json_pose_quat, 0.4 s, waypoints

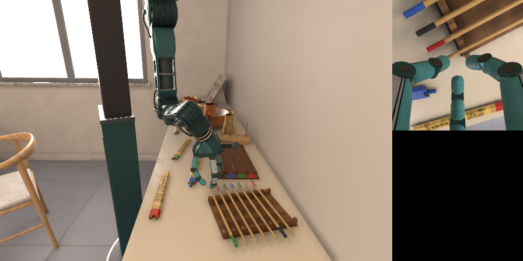R 124 -318 65, 1 -19 -98, -93 -36 6, 25, tips 0 -21 153, 19 11 153, -18 10 153. Base. Camera -169 -821 460, 41 84 -35, 90 -43 1
{"arm": {"position": [0.124, -0.318, 0.065], "rotation": [0.077, 0.823, -0.560, 0.057], "gripper": 0.025, "thumb": [0.000, -0.021, 0.153], "index": [0.019, 0.011, 0.153], "middle": [-0.018, 0.010, 0.153]}, "base": [0.000, 0.000, 0.000]}

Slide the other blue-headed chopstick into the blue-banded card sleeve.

{"arm": {"position": [0.156, -0.402, 0.076], "rotation": [0.178, 0.917, -0.346, 0.085], "gripper": 0.009, "thumb": [0.000, -0.013, 0.149], "index": [0.009, 0.005, 0.149], "middle": [-0.009, 0.005, 0.148]}}
